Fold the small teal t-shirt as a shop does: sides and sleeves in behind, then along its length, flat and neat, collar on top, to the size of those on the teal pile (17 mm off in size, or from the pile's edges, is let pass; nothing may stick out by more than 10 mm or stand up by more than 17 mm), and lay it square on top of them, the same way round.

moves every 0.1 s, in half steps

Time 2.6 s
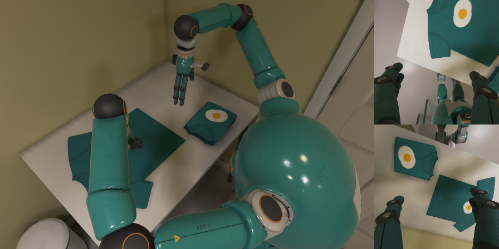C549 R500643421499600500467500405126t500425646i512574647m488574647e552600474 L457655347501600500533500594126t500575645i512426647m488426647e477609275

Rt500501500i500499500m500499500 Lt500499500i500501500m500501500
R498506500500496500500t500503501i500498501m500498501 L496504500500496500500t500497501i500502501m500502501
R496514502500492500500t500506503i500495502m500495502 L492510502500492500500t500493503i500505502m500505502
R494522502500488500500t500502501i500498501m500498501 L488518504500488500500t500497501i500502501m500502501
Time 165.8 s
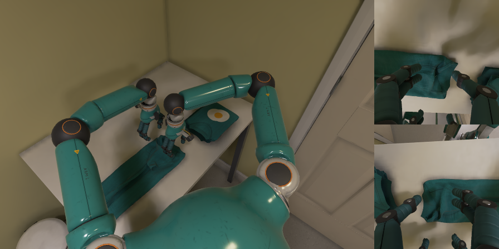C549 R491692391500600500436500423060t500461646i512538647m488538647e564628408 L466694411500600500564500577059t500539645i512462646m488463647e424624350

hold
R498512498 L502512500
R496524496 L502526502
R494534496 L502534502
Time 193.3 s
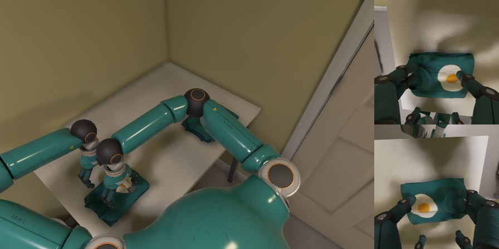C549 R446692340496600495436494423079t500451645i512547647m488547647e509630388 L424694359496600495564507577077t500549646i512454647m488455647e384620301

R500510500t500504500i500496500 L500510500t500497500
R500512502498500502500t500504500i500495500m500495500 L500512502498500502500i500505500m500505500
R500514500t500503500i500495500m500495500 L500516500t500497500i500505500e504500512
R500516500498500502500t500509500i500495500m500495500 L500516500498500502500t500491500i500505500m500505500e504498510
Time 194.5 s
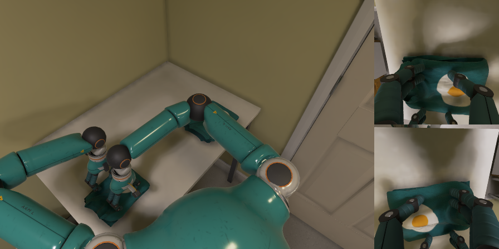C549 R446704340491599489437485424048t500467646i512532647m488532647e512639392 L424706359491599489563515576045t500530645i512469646m488469646e385624309

R500522502496500504500t500503500i500497500m500497500 L500524500498500502500t500493499i500506499m500506499
R500522500496500502500t500503499i500497499 L500522500496500502500t500499500i500501500m500501500
R500520500498500502500t500508498i500493499m500493499 L500520502t500495499i500504499m500504499
R500514500498500502500t500502500i500499500m500499500 L500514502498500502500t500495499i500504500m500504500
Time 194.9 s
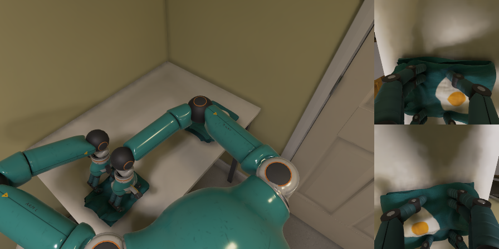C549 R446709341489598486437482424036t500473644i512526646m488526646e513642393 L424711359490599487563517576037t500526645i512473646m488472646e386627312

Rt500504500i500497500m500497500 L500508500m500503500
R500502500t500504500i500496500m500497500 Lt500498500
Rt500503500i500497500m500497500 Lm500501500
hold
Ri500499500 Lt500501501
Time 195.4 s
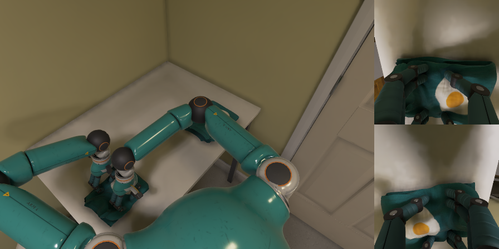C549 R446709341489598486437482424030t500476645i512523646m488523646e513643394 L424711359489599487563517576032t500524645i512476646m488474646e386627313

Li500499500m500500501
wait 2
Rt500499500i500501500
hold
R500502498t500498500i500502500m500502500 L498504498498500502500t500502501m500499500
R498504498t500495501i500505501m500505501 Lt500506501i500496501m500496500
R498504498502500498500t500493501i500507501m500507501 L498504496t500507501i500495501m500495500
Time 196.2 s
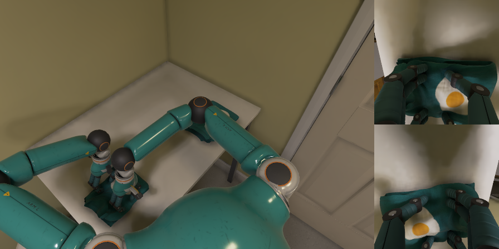C549 R446709340488598486437482424034t500474645i512525646m488525646e513643393 L424711359488598486563518576034t500525645i512474646m488474647e386627313

R496502496t500493501m500507500 L496504494500500498500t500508501i500495501
R496502496504500498500t500491501i500506500m500506500 L494504494502500498500t500511501i500495500m500495500
R496502498t500491501 L496504494502500498500t500511501i500496500
R496502498502500498500t500489501i500505500m500504500 L496504496502500498500t500513501i500495500m500495500
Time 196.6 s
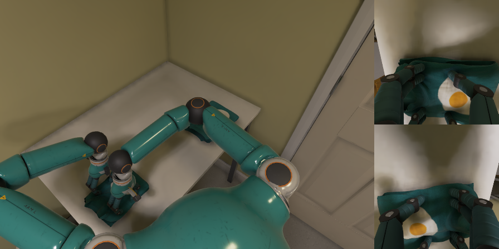C549 R445709339490599488437485424048t500467645i512532647m488532647e511642392 L423711358490599488563516576047t500532645i512468647m488468647e385627310

R496502496t500489500i500505500m500504500 L496504496t500512501i500495500
R498502496502500498500t500489500i500505500m500505500 L498504496502500498500t500514500i500495500m500495500
R498502498t500489500i500505500m500506500 L498506498t500514500i500495500m500495500
R496502498502500498500t500491500i500504500 L498504498t500515500i500495500m500495500
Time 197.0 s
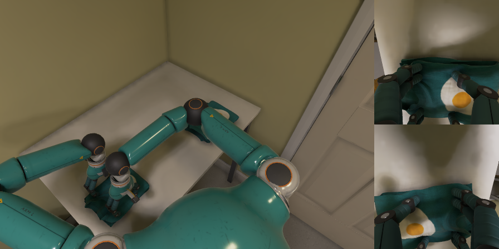C549 R445709338491599490437486424061t500459645i512537647m488537647e509642390 L422711357491599489563514576058t500538645i512464647m488464647e384627308

R496502498t500491500i500505500m500505500 L498504498500500500500t500515500i500494500m500495500
R496502498t500492500i500504500 L498504498502500498500t500514500m500496500
R496502498t500492500i500506500m500505500 L498504496t500514500i500495500m500495500
R496502498502500498500 L498504496m500496500
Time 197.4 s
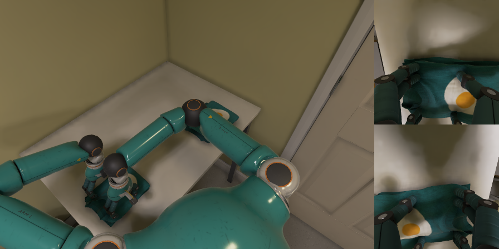C549 R444710337492599491437488423074t500451645i512542647m488542647e508642389 L421711356492599491563512577074t500549645i512458647m488458647e383627306

R498502498t500493499i500505500m500505500 L498504498t500512500i500495500m500494500
R498502498 L498504498500500500500m500495500
R496502498500500500500t500494499i500505500m500505500 L498504498t500511500i500493500m500493500
R496500496t500495500 L498506498500500498500t500509499i500496499m500493499
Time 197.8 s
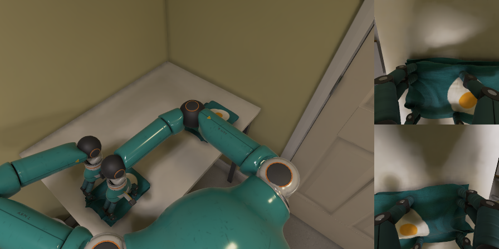C549 R443710337493599492437489423082t500447645i512546647m488546647e506642388 L420711355493599491563511577083t500553645i512454647m488454647e382627304

R496500496t500494500i500505500m500505500 L496506498t500510499i500495500m500491500
R496500498502500500500 L496504496500500500500t500508499i500496500m500496500
R496502498t500496500i500505500m500505500 L498504496t500509499i500493500m500496500
R496502496 L498504498500500500500i500493500m500499500
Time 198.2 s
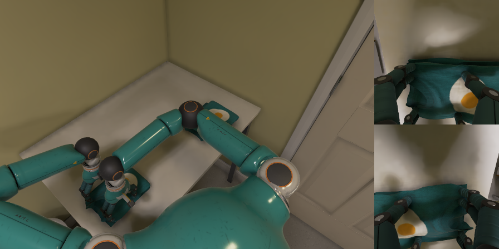C549 R442710336494600493437490423093t500442645i512552647m488552647e505641386 L420711354494600492563510577093t500558645i512450647m488447647e382627302

R496500496500500498500t500496501i500505500m500505500 L498504496t500508499i500490499m500497500
R496500496 L496504496500500500500i500490499
R496502496502500498500t500496500i500505500m500505500 L496506496502500498500t500508499i500487499m500496500e498494490
R496504496504500498500 L496506496i500487498
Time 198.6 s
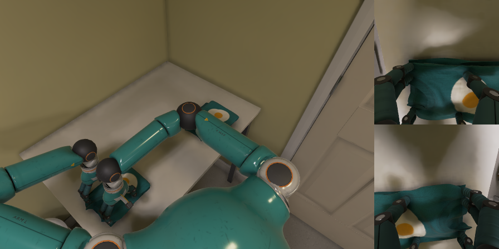C549 R442710335495600494436493423102t500438645i512557647m488556647e504641385 L419711354495600494563507577101t500562645i512446647m488444647e381627300

R496504496504500498500t500496500i500505500m500505500 L496504494502500498500t500508499i500484498m500495500
R496502496502500498500t500497500 L494504494i500484497
R496502496502500498500t500496500i500504500m500505500 L494504494t500506499i500483497m500495500
R496502496502500498500t500497499 L496504494502500498500i500484497
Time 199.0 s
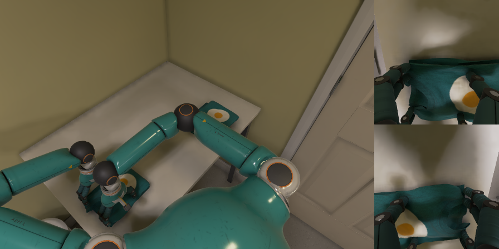C549 R441710334497600496436495423110t500434645i512561647m488561647e502641383 L418711353497600496563505577111t500567644i512440647m488439647e381626298

R496504496502500498500t500495499i500504500m500504500 L496506494t500505499i500482496m500495500
R496504496502500498500 L494506494i500483496
R496502496502500498500t500494499i500505499m500504499 L494504494502500498500t500505499i500483495m500495499
R496502496502500498500 L494504492t500505500i500484495m500496500
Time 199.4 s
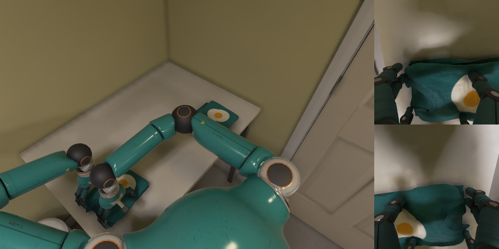C549 R440710333499600498436498423119t500429644i512565647m488565647e500641380 L417712352498600498563503577126t500573643i512424644m488434646e380627295

R496502496t500497500 L496504494t500501501i500499500m500498500
R498502498502500500500t500500501 Lt500498502i500509503
Rt500502501m500501500 Lt500496502i500509504
Rt500502501 Lt500491503i500508503m500503501
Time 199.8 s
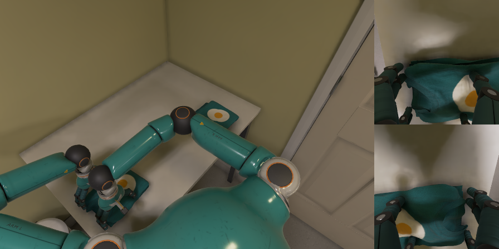C549 R440711333499600499436499423122t500428645i512567646m488567646e499641379 L417712351499600498563502577126t500574644i512429646m488432647e380627293

Rt500502501 Lt500487503i500507503m500506502
Rt500503501 Lt500483504i500509503m500509502
Rt500503501 Lt500484504i500509503m500509502
Rt500503501 Lt500487503
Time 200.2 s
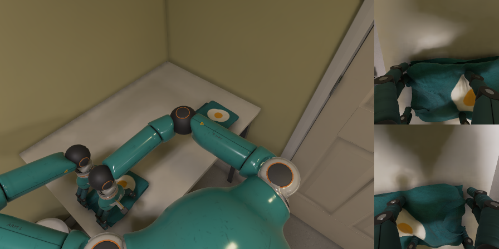C549 R440711333499600500436499423121t500429645i512567646m488567646e499641379 L418712352499600499564501577108t500564647i512438649m488440649e380627293

R498498500t500503501e500494500 L496502498t500491501i500502500m500502500
R498492500t500504501e502486500 L496496496t500494500i500499499m500499499
R500486498e502488500 L498490496498500502500t500497500i500497499m500498499
R500480498 L500484498t500499500i500497499
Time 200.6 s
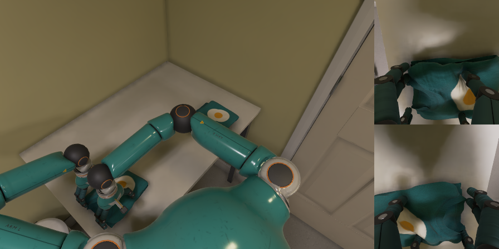C549 R440708333499600499436499423118t500433646i512567646m488567646e499638379 L417710351499600498564502577103t500559647i512438649m488440648e380626293

R500478500t500499500 L500478500t500501499i500498498m500499499
R500472502 L500472500m500499499
R500470500t500498499i500501500m500501500 L500468502t500502499i500499499m500499499
R504468502 L504466506t500504500i500498500m500497500
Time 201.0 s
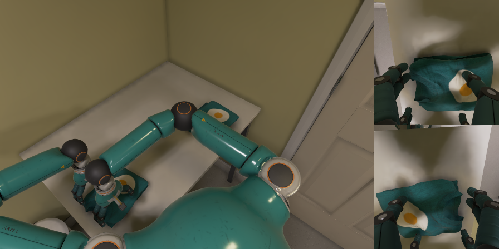C549 R440702333499600499436499423119t500431646i512567646m488568646e499636379 L417704352498600498564502577106t500561646i512436647m488439647e380624291

R508468508t500498499i500502500m500502500 L504466510502500498500t500507500i500496500m500494500
R512466512t500498500 L508466514t500509499i500495499m500492499
R514466514500500498500i500502500 L510468518
R516468518 L512468522t500504499i500497499m500496499
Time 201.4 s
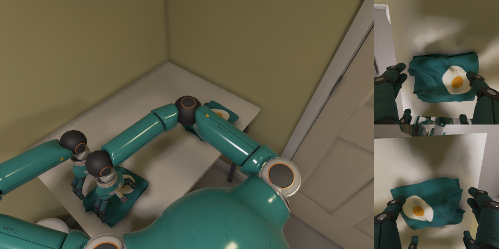C549 R443695336500600499436499423124t500429645i512570646m488570646e502632382 L419696355499600499564501577121t500569645i512432647m488432646e381622292

R518472518t500499500m500501500 L512470522t500503500m500497500
R516476518 L510474522502500498500i500498500
R514480514502500500500 L510480516
L504490508
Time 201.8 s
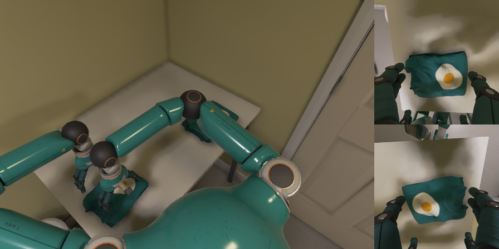C549 R446690339500600500436500423125t500428645i512570646m488571646e506629385 L421691359500600500564500577126t500572646i512429646m488429647e382620296

hold
hold
L500500500
Rt500502501i500498501m500498501 L500502498t500498500i500501500m500501500
R498506498500498500500t500506502i500495502m500495502 L496506494500498500500t500494501i500505501m500504501
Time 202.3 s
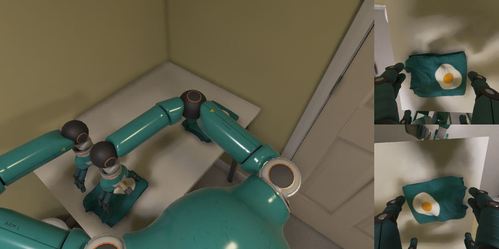C549 R446690339500600500436500423125t500429645i512570646m488570646e506629385 L421691359500600500564500577125t500572646i512429646m488429647e382620296

R496512496500496500500t500506500i500495500m500494500 L492512490500496500500t500495500i500505500m500505500
R496516494500494500500t500506501i500495501m500495501e494504496 L490516488500496500500t500496500i500505500m500505500
R496518492498494500500t500498499i500501499m500501499e494504496 L488518488500494500500t500498501i500502501m500502501e500500490
R498520492498494500500t500501499i500496499m500496499 L488520486498494500500t500502500i500501500m500500499e498500488
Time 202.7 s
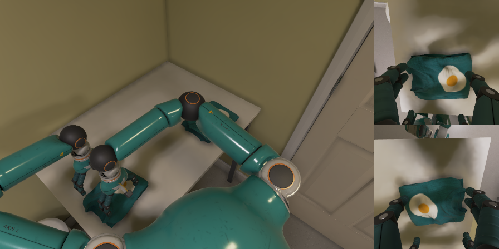C549 R445693338500600500439500421114t500434646i512565647m488565647e505630384 L419695357500600500561500579114t500566646i512435647m488435647e381621294

R498522494500494500500t500507499i500491499m500491499 L490520488500494500500t500494500i500504500m500508500
R496524494500492500500t500504501i500497501m500497501 L490524488500492502500t500492500i500503500m500504500
R496524494500492500500t500499500i500499500m500499500 L490524490500492502500t500493501i500505501m500504501
R498526496500492500500t500505500i500495500m500495500 L494526492500492500500t500500499i500503500m500503500
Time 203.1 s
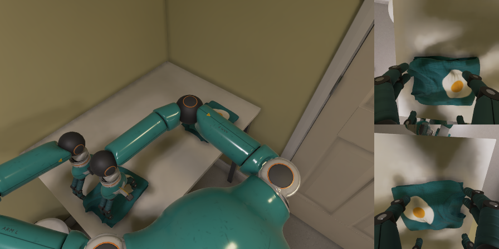C549 R444697336500600499443499418105t500438646i512560647m488560647e503633383 L417699354499600500557501582105t500561646i512438647m488439647e380623291

R500526498500494500500t500509499i500490499m500489499 L496526494500492500500t500493499i500510499m500510499
R500526498498496500500t500511500i500496500m500496500 L498526496i500509499
R500526498t500505500i500495500m500495500 L500526500t500495500i500499500m500499500
R500524500t500499500 L500524500t500492501i500505501m500505501
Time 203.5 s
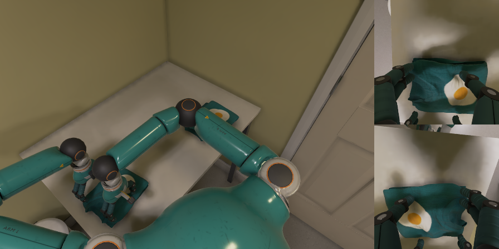C549 R444704336500600499447499415090t500447646i512554647m488553647e503637383 L416705353499600499553501585090t500554646i512447647m488447647e380625292

R500522500t500499500 L500522500t500501500i500503500m500502500
R500522500t500502500 L500522500t500500499i500503499
R500520500t500502500i500498500m500498500 L500520502t500501499
R500518500t500501500i500499500m500499500 L500518502t500490500i500506500m500507500
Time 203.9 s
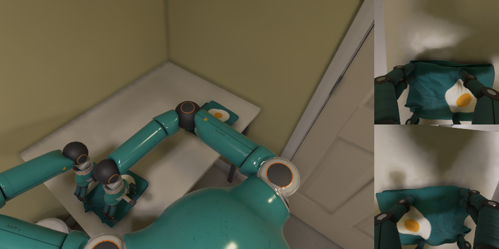C549 R444709336500600499447499415087t500447646i512550647m488550647e503640383 L416710353499600499553501585087t500553646i512449647m488449647e380627293

R500514500t500502500i500498500m500498500 L500514500t500482499i500513500m500514500
R500508500t500506500i500495500m500495500 L500508498t500485499m500512500
Rt500508500i500494500m500494500 Lt500492500i500507500m500508500
Rt500506500 Lt500495500i500507500m500509500
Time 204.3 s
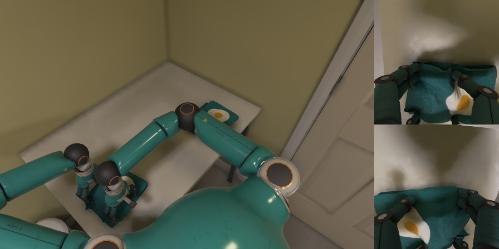C549 R444710336500600499447499415079t500451646i512547647m488547647e502641383 L416712353499600499553501585063t500538645i512459647m488458647e380627294

Rt500503500 Lt500497500i500505500
Lt500498500i500504500m500506500
R500494500 L500496500t500498500m500505500
R500486500 L500488500
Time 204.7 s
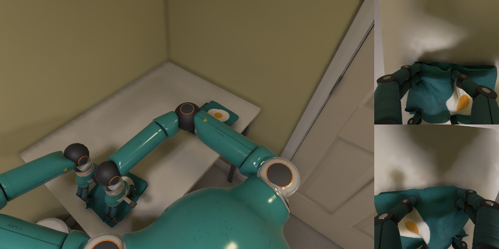C549 R444710336500600499447499415075t500452646i512544647m488545647e502640383 L416712353499600499553501584058t500537645i512463647m488461647e380627293

R500480500 L500480500t500499500
R500476502 L500476502t500499500i500501500m500503500
R502476506e504480502 L502476506
R506478510t500495500i500506500m500506500 L506478510i500501500
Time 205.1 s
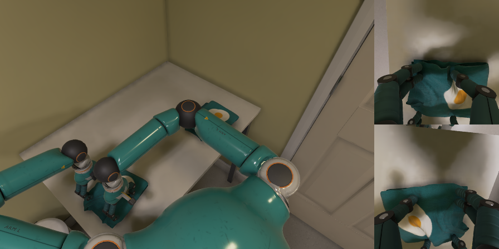C549 R445705336500600499447499415074t500453646i512544647m488544647e503637384 L416707354499600499553501585054t500536645i512464647m488465647e380626292

R512486520 L512486520498500500500t500503500i500498500m500497500e508490526
R516496526 L518496526t500511500i500490500m500488500e510490536
R516510524 L516508524t500515500i500486500m500484500
R510520516 L510520516i500488500
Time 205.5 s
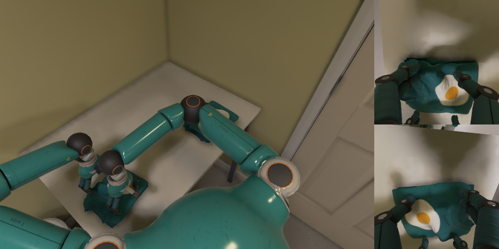C549 R447704340500600499446499416084t500449646i512549647m488549647e507636388 L419705358499600499553502585065t500542646i512459647m488460647e382624299

R504524506 L504524508
R500522502500500502500 L500522502
R500520500 L500522500
R502520500 L500520500
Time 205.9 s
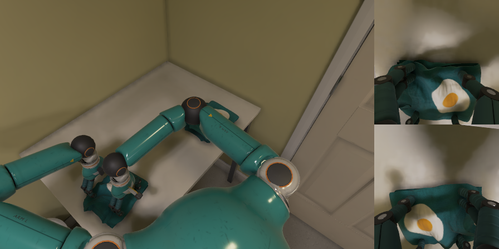C549 R448709342499600499447498415084t500449646i512550647m488550647e508639389 L420711359499600498553502585084t500551645i512450647m488450647e382627301

R500512500 L500512500
hold
hold
L500502500
R500494500m500501500 L500496500t500501500
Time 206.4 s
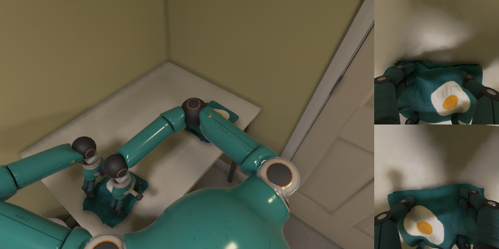C549 R448710342499600499447498416085t500448646i512550647m488550647e508640388 L420712359499600499553502585084t500551645i512450647m488450647e382627302

R500486500t500501499 L500488500500500500500i500499500
R500480502 L500480498
R500478502 L500476500
R502476506 L502476506
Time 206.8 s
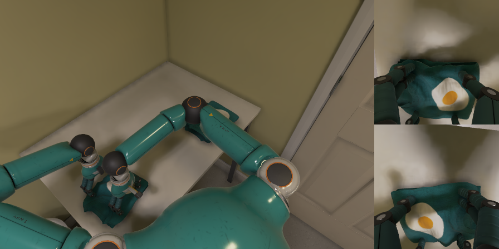C549 R448707342499600499447498415084t500449645i512550647m488550647e508638389 L420709359499600499553502585085t500552645i512450647m488450647e382626300

R506478510t500499501 L506478512
R512486520 L512486522
R516498528 L514498528498500502500
R514512526498500500500 L514510524
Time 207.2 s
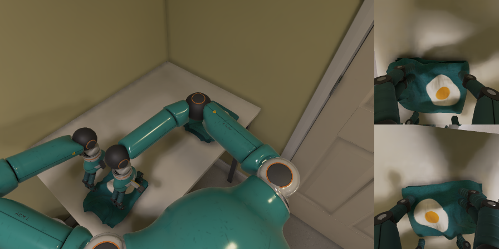C549 R450703346499600499447498415085t500448646i512550647m488550647e512637392 L422705364499600498553502585085t500552645i512450647m488449647e383625305

R508522518e514506512 L510520516
R504524506 L504524508
R500522500 L500524502
R500522500 L498522500
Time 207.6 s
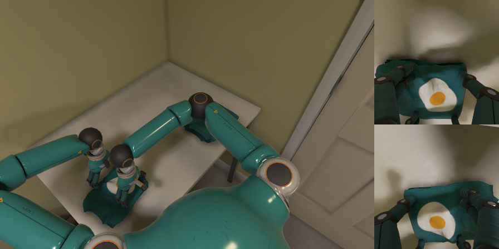C549 R452708348499600498447498415085t500448646i512550647m488550647e513639393 L424710366498600498553503585085t500552645i512450647m488449647e384627309

R500518500 L500518500
R500510500 L500512500
hold
R500504500t500501499
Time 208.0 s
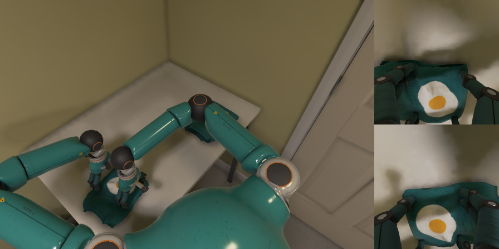C549 R452710348499600498447498415085t500448646i512550647m488551646e513640393 L424712366498600498553502585085t500551645i512450647m488450647e384628309

Rm500499500
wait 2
Lm500501500
R500498500 L500500500
R500490500t500500501 L500490500e502486498
R500478500 L498480500
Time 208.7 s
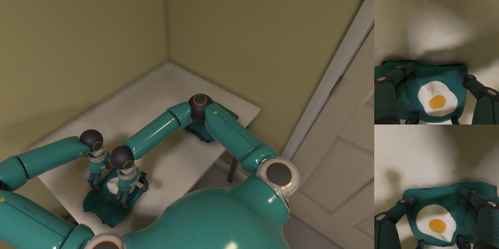C549 R452709348499600498447497415085t500449645i512550647m488550646e513639393 L424711366499600498553503585085t500551645i512450647m488450647e384627309

R500470500 L500470500
R500466500 L500464498
R500460500500502500500 L500460498500504500500
R498456498502506500500 L500458498500506498500
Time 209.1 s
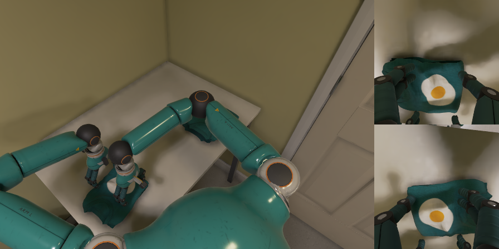C549 R452703348499600498447497416085t500449646i512550647m488550646e514635393 L424704366498600498553503584085t500552645i512450647m488450647e384624307

R496456494502510498500 L498456496502510498500
R494456492502512498500 L498456494502510500500
R494460490502510498500 L498460494502510500500
R494464492502510500500 L498464494500510498500
